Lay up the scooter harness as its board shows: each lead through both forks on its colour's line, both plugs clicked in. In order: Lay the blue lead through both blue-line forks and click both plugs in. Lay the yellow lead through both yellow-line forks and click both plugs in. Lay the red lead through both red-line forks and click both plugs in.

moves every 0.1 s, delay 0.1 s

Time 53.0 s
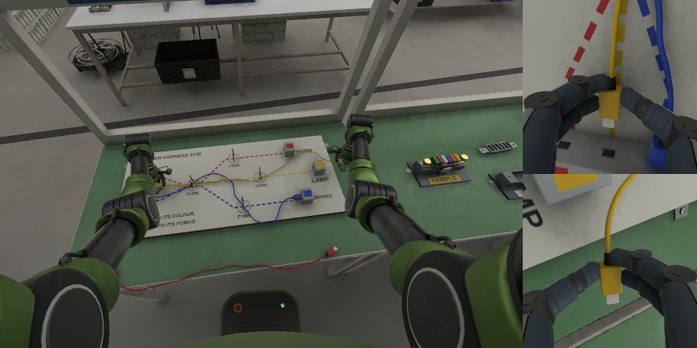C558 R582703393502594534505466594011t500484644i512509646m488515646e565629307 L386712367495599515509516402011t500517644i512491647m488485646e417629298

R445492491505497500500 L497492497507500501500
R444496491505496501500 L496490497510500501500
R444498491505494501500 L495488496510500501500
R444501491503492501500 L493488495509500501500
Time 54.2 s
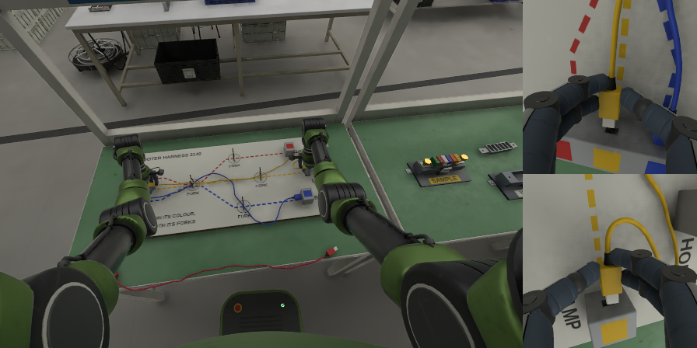C558 R544709388496597523486476596011t500484644i512509646m488515646e548631306 L379710366495598520509521403011t500517644i512491647m488485646e416632294

L500502497
R501502497499500500500
hold
hold
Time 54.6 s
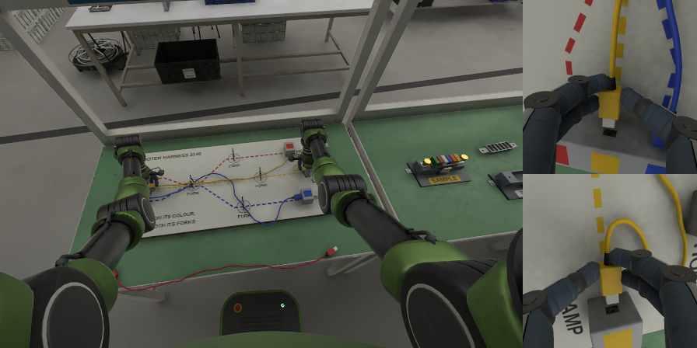C558 R544711388496598520485480597011t500484644i512509646m488515646e548627311 L379711366495598518509519402011t500517644i512491647m488485646e415630296

hold
R501499498
hold
hold
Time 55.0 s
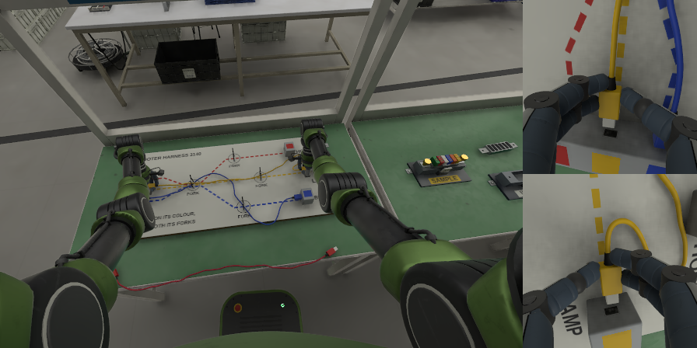C558 R544711388496598520485480597011t500484644i512509646m488515646e548626311 L379711366495598518509519402011t500517644i512491647m488485646e415630296

hold
hold
R501498498 L501498498
R501498497 L502498498
hold
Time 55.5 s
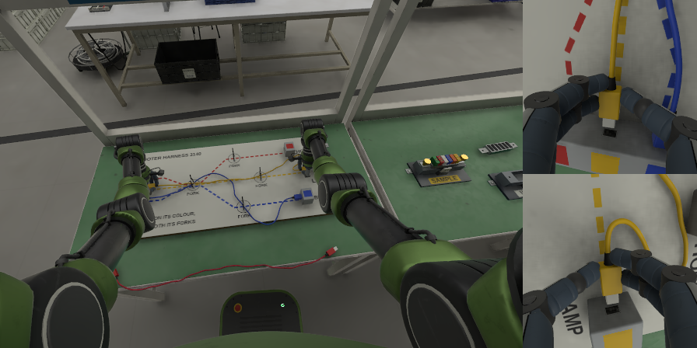C558 R544711388496598520485480597011t500484644i512509646m488515646e548626311 L379711366495598518509519402011t500517644i512491647m488485646e415630296

hold
hold
hold
R502498498500500502500 L500498498
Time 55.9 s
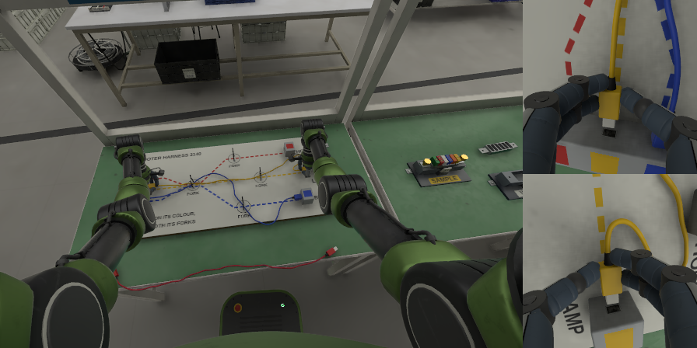C558 R544711388496598520485480597011t500484644i512509646m488515646e548627311 L379711366495598518509519402011t500517644i512491647m488485646e415630296

R504497499500500504500 L498498497
R507496499499499508500 L496498497501500499500
R509495499499499511500 L495497496
R509496499499499511500 L494497497
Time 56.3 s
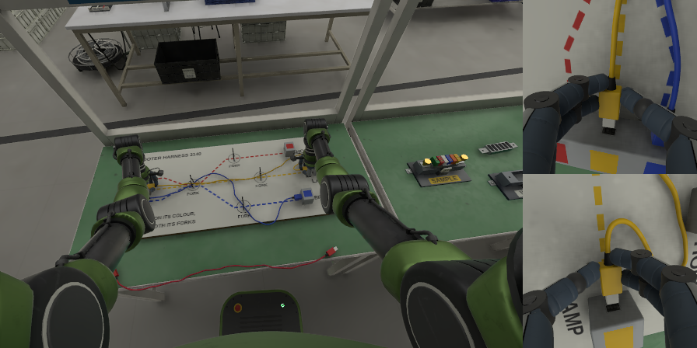C558 R545711388493598520485479597011t500484644i512509646m488515646e549626311 L379710365495598518509519402011t500517644i512491647m488485646e415630295

R508497499 L495497497501500500500
R507498499500500505500 L495498498
R506498499 L495499497
R505498498500500501500 L496499498
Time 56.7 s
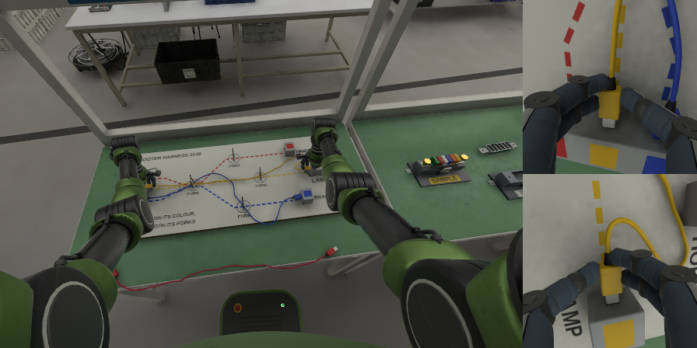C558 R547710388483597519487479597011t500484644i512509646m488515646e553625312 L377710365495598519509520402011t500517644i512491647m488485646e413630295

hold
L499498498
Lt500484493i500515493m500514494
Lt500482492i500516492m500516493
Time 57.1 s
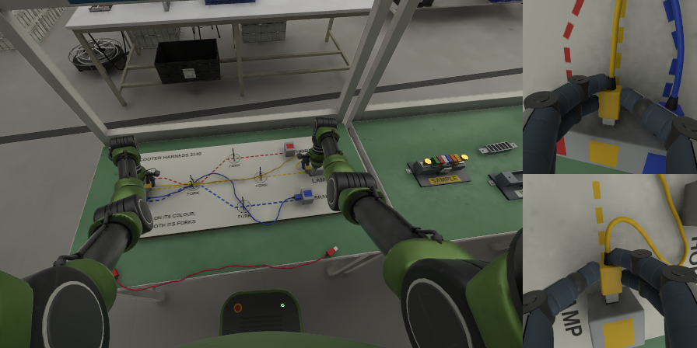C558 R548709388482597519487479597011t500484644i512509646m488515646e554625312 L376710365496598520509520402011t500516644i512491647m488485647e413630295

Lt500480491i500518492m500517493
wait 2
L499499498
R503500498 L497498498
R502500498 L494498498
R501500498 L491498497
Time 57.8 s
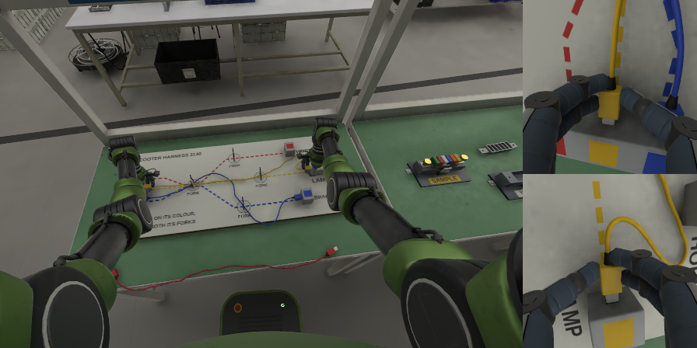C558 R548709388482597519487479597011t500484644i512509646m488515646e554625312 L376710365496598520509520402011t500516644i512491647m488485646e413630295

R500500498 L489498497
R500500498 L488498497
R500500498 L489498497
R501500498
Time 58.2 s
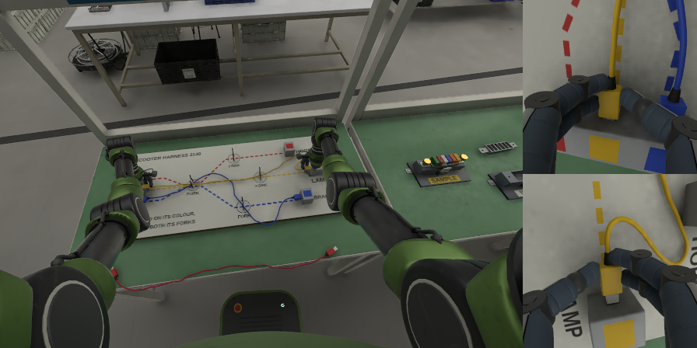C558 R547710388482597519487479597011t500484644i512509646m488516646e553625312 L373710364496598519509520402011t500516644i512491647m488485646e411629296

R502500498 L496498498
R504499498 L500498499
R505499499 L502498499
R505499499 L504498499
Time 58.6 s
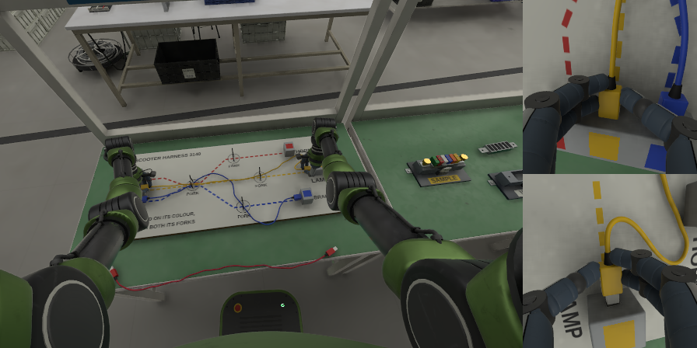C558 R547710388482597518487479597011t500484643i512509646m488516646e553625312 L372710364496598519509520402011t500516644i512491647m488485647e411629296

hold
hold
hold
hold
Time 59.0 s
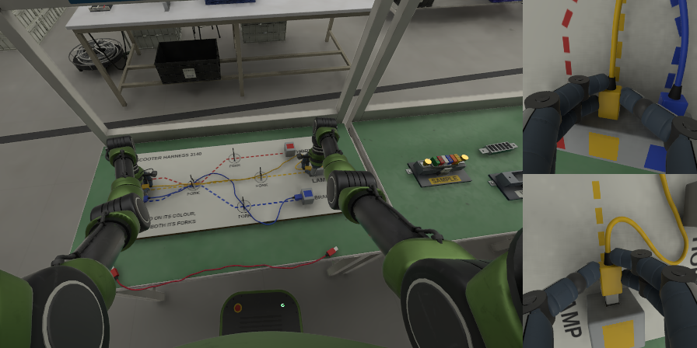C558 R548710388482597518487479597011t500484643i512509646m488515646e554625312 L374710365496598520509520402011t500516644i512491647m488485647e412629295

R503499498 Lt500486495i500513494m500512495
hold
R501499497
R500498497
Lt500485494i500514494m500513495
Lt500483493i500515493m500515494
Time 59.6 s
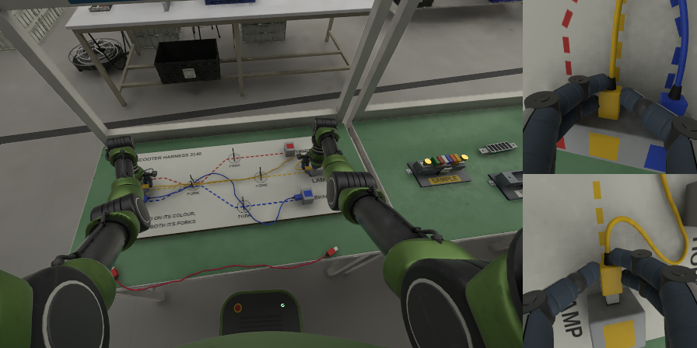C558 R548710388482597519487479597011t500484643i512509646m488516646e554625312 L373710364495598519509520402011t500516644i512491647m488485647e412629295

R502499498 Lt500481491i500517492m500517493
R504499499 Lt500480491
Li500518491
R505499499
